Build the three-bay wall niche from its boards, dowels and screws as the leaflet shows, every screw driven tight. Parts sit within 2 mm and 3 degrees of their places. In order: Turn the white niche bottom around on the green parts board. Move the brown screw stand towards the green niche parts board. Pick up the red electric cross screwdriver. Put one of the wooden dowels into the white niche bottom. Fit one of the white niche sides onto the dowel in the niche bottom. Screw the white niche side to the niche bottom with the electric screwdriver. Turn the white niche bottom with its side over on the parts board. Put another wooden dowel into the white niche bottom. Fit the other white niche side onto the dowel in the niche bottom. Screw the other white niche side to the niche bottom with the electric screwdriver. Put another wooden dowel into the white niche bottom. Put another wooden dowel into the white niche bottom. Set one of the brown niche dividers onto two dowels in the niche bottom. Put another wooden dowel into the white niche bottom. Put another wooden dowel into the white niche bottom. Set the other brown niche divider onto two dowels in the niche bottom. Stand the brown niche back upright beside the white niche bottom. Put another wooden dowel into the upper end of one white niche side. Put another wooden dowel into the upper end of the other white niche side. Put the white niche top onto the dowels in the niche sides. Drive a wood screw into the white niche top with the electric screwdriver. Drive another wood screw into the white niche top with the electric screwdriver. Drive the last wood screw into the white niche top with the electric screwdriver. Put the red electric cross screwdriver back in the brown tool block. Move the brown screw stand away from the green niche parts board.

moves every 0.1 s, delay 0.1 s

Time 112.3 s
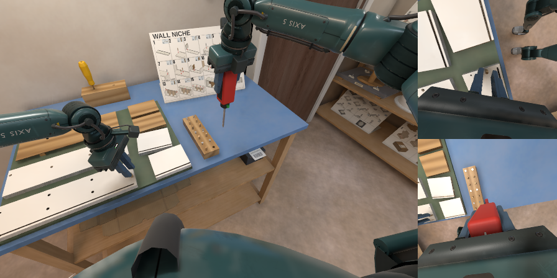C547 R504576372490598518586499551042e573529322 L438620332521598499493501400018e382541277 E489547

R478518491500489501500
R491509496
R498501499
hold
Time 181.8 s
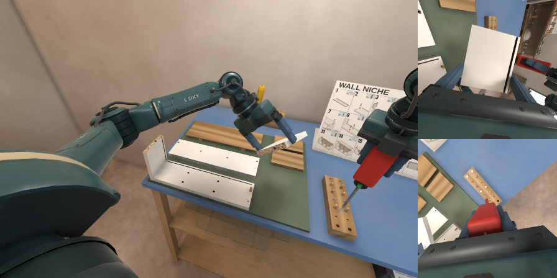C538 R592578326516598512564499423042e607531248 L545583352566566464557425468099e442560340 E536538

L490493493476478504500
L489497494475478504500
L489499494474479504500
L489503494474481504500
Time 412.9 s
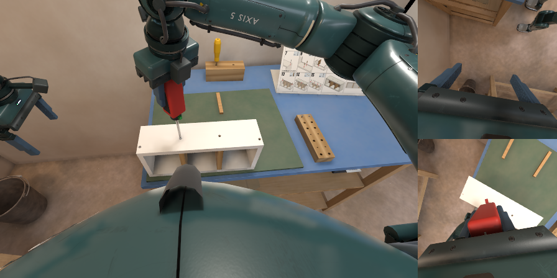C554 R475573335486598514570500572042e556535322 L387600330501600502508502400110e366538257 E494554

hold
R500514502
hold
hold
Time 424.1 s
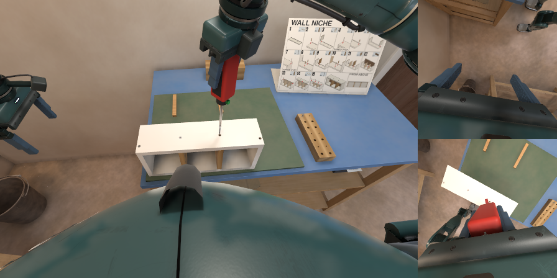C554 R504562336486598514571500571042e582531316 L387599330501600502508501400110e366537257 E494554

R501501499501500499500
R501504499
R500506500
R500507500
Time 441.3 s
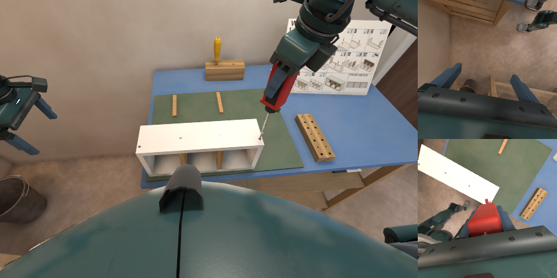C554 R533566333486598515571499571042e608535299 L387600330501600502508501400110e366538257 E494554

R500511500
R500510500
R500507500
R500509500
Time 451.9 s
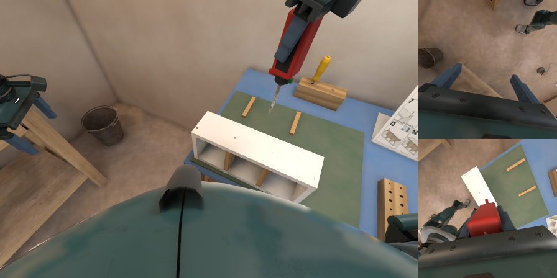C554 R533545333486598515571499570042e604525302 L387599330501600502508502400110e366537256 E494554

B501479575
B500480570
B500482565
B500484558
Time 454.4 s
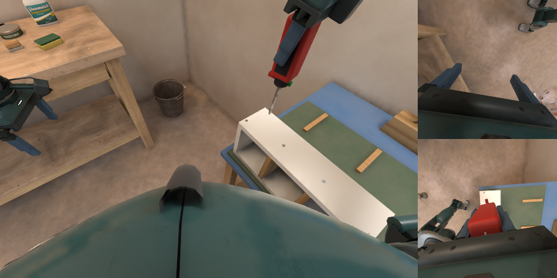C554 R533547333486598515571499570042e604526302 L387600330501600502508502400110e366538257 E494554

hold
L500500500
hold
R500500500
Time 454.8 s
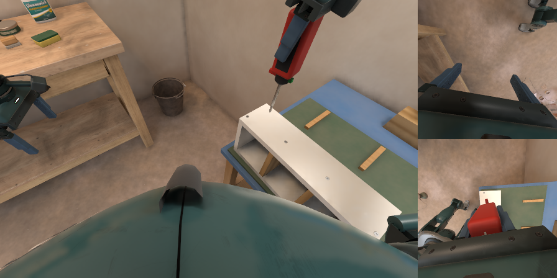C554 R533545333486598515571499570042e604525302 L387599330501600502508502400110e366538257 E494554

E498499
E482494
E455484
E421472
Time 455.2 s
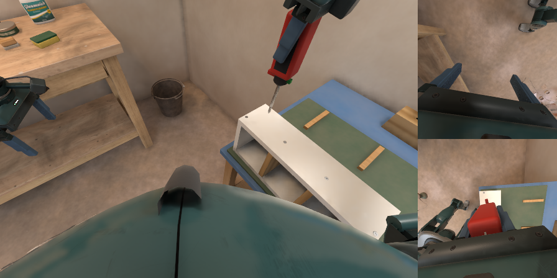C554 R531545333486598515570499571042e603526304 L385599328501600502510502400110e365538254 E493554

E390461
E367453
E355449
E355449
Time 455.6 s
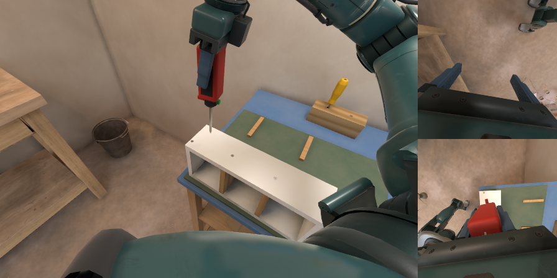C545 R489548337481598508536499593042e566528338 L357602274501600502548501413110e368540198 E470545

E368453
E392462
E425473
hold
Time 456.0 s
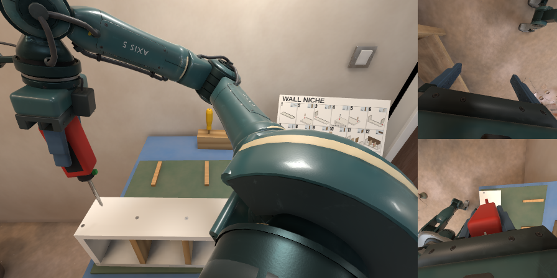C533 R428553309480598495474499597042e489533355 L359607180499600502591501458110e412545126 E434533

hold
hold
hold
hold
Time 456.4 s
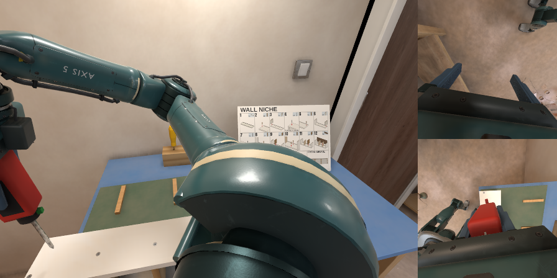C531 R420553301481598493465499594042e477534354 L364607167499600502594502467110e422546118 E428531

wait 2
R504493510498508500500
R510487523496516501500
R517486541494521501500
R522491553495523501500
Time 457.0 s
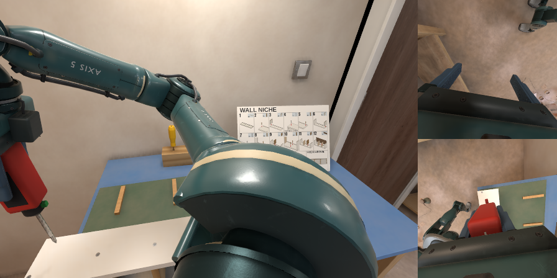C530 R422551306479598493476502597042e482533356 L364608167499600502594501467110e422546118 E428531

R523496560496523501500
R524499560497522501500
R524501560497521500500
R524503560498520500500
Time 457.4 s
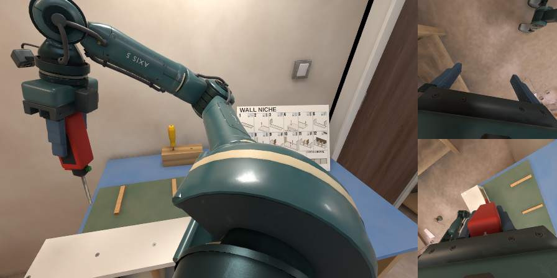C531 R432549330475597494509509599042e503537361 L364607167499600502594502467110e422546117 E428531

R525504561498519500500
R525505561499519500500
R525506560499520499500
R524507560500520499500
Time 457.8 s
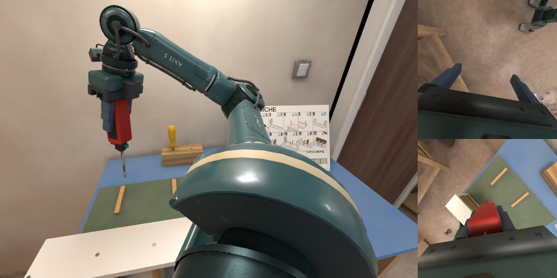C531 R444551360474596499541513590042e523539360 L364607167499600502594502467110e422546117 E428531

R524508560500519499500
R525509560500519499500
R525510560500519498500
R524512560501520498500
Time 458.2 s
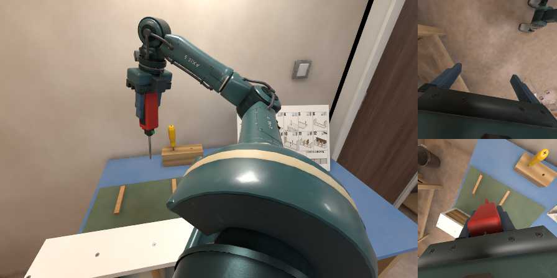C531 R453554382475597504562513577042e528540359 L364607167499600502594502467110e422546117 E428531

R524514559501520498500
R524515559501519497500
R524517558501520496500
R523521556501520496500
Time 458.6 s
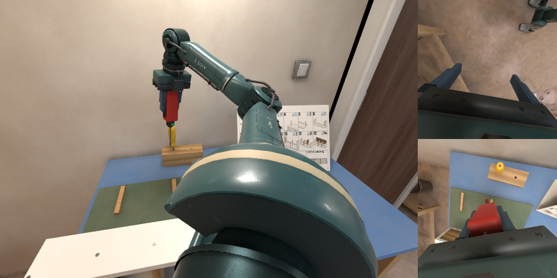C531 R464560408481598511583510555042e527540359 L364607167499600502594502467110e422546117 E428531

R522525553501521496500e475498504 Le500500499
R520528550501521495500e466496502
R515530538501519495500
R509530524501516495500
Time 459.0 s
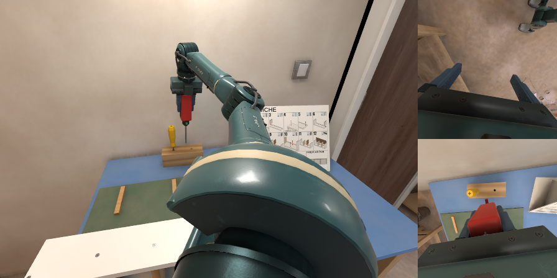C531 R476573434492599515597504524042e512539361 L364607166499600502594502467110e422546117 E428531

R504519511501509497500
R500507503501503498500 L500500499
hold
hold
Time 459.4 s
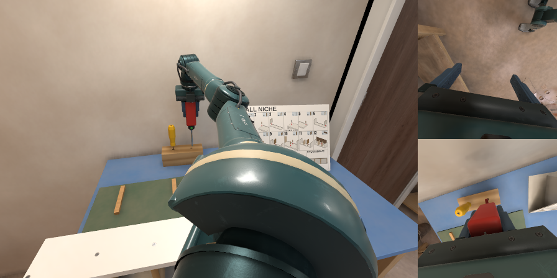C531 R478580438498599517599500512042e509540361 L364607166499600502594502467110e422546117 E428531

hold
hold
R499498499
hold
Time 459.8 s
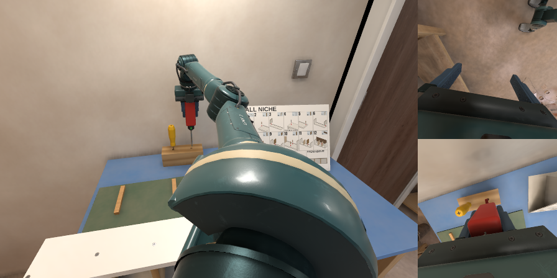C531 R478580438498599517599499512042e509540361 L364607166499600502594502467110e422546117 E428531

R499498499
hold
hold
R498505504502500501500
R497511508503500501500
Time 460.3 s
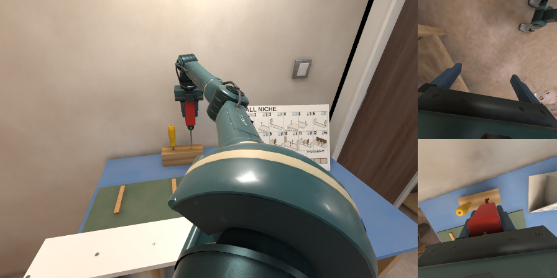C531 R477580438498598518599500513042e509540361 L364607166499600502594502467110e422546118 E428531

R499512507
R499509503501500500500
R499508500
R500510500
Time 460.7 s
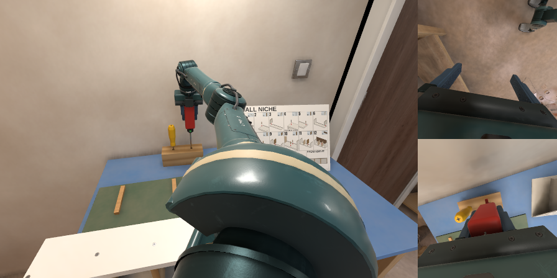C531 R477585440498598520599500512042e508541361 L364607166499600502594502467110e422546117 E428531

R500518500
R500526501
R500526501
R500522501
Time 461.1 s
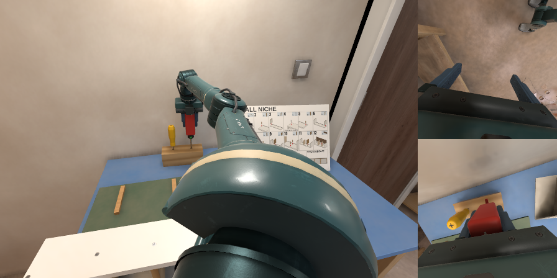C531 R477594441498598519599500512042e508544361 L364607166499600502594502467110e422546117 E428531

R500515501
R500510501
hold
hold
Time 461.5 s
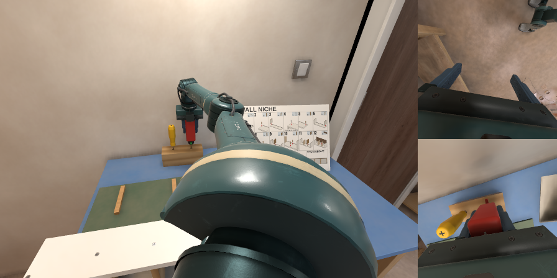C530 R477600441498598519599500512042e508547361 L364607166499600502594502467110e422546118 E428531

hold
R500501501501500500524
hold
R500501501
hold
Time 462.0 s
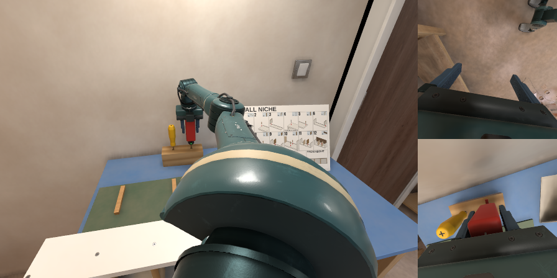C530 R477601441498598520599500513056e508547361 L364607166499600502594502467110e422546118 E428531

hold
hold
R500494500 L500494500
R500482499 L500483500
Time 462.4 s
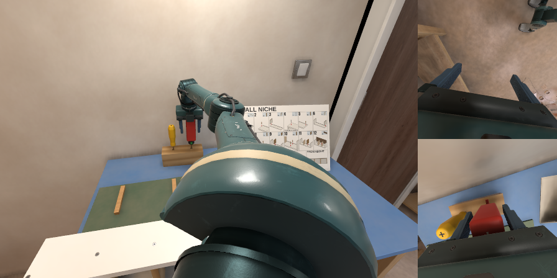C530 R477601441498598520599500512066e508547361 L364607166499600502594501467110e422546118 E428531

R500473498 L500471500
R500469498 L500463500
R501469498 L499466501
R500469498 L498477501
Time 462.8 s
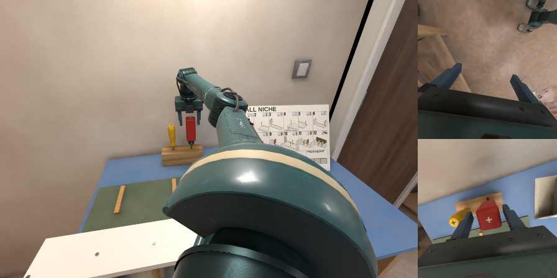C530 R476589440498598520599500512066e509544361 L364594166499600502594502467110e422544117 E428531

R500466499499500500500 L499490501
R500461499
R499460499
R500463499 L500500500
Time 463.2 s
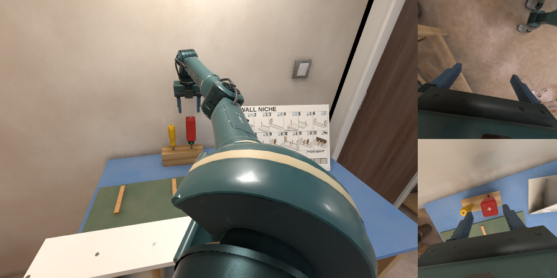C531 R477573440497598519599500512066e506538361 L363590167499600502594502467110e422542118 E428531

R500474499
R500488500
hold
hold
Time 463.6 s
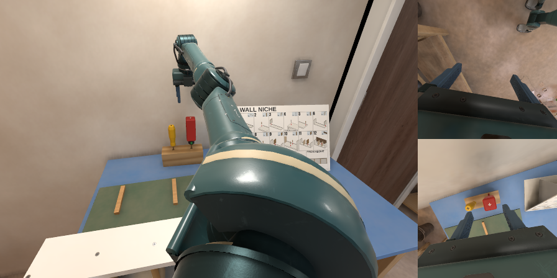C530 R477564440497598519599500512066e500530360 L363590167499600502594502467110e422542118 E428531

hold
hold
hold
R501501501
hold
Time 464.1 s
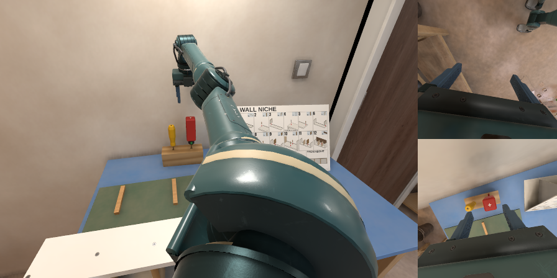C530 R477564440498598519599500512066e500530360 L363590167499600502594502467110e422542118 E428531

hold
hold
B500500497
B499499488
B498498475
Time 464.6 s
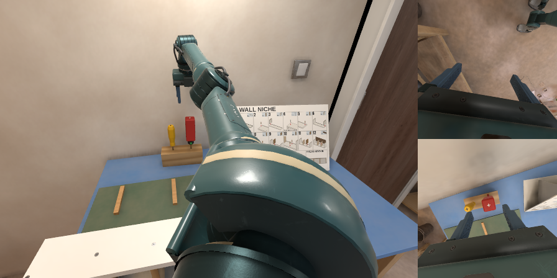C530 R477564440498598519599500512066e499530360 L363590167499600502594502467110e422542118 E428531

R501501501 B498498462
B497497451
B496496441
B495496433
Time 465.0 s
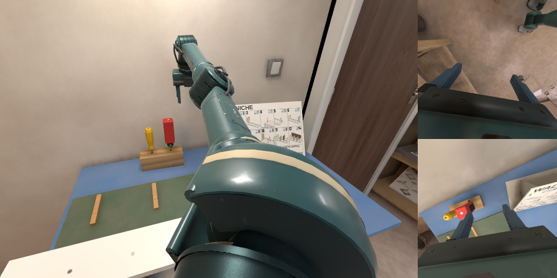C530 R477564440498598519599500512066e499530360 L363590167499600502594501467110e422542118 E428531

B495496428
B495495425
B495495424
B495495424
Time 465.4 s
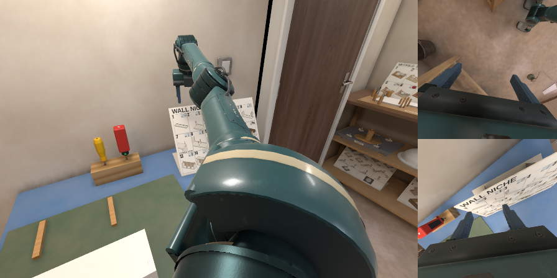C530 R477564440498598519599500512066e495530359 L363590167499600502594501467110e425542115 E428531

B496496429
B496496436
B496496444
B497497454
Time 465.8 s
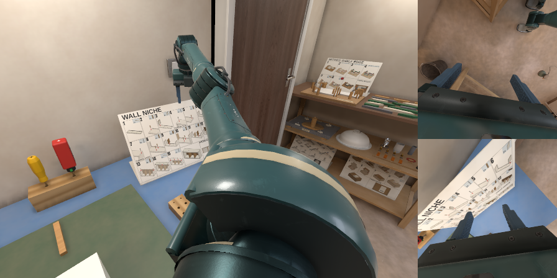C530 R477564440497598519599500512066e499530360 L363590167499600502594501467110e422542118 E428531

B498498466
B499499478
B499499490
B500499492
